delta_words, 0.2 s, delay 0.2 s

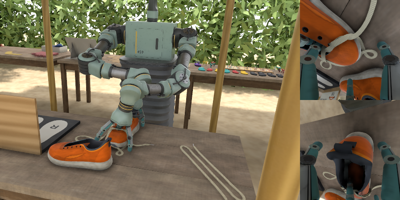R -92 489 1118, -28 96 8, 60 24 -76, 142, tips 0 -82 146, 71 41 147, -70 40 148. L -127 497 944, -28 95 10, 82 29 -49, 142, tips 0 81 147, 69 -40 147, -71 -41 146. Base. Camera 535, 1 32 95, 100 -5 0

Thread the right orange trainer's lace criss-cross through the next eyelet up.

R left 1 up 1 near 4 tipaway 0t500499500i500500500m499502499 L right 2 up 1 away 4 tipaway 0t500500500i501500500m500500500 B500500500
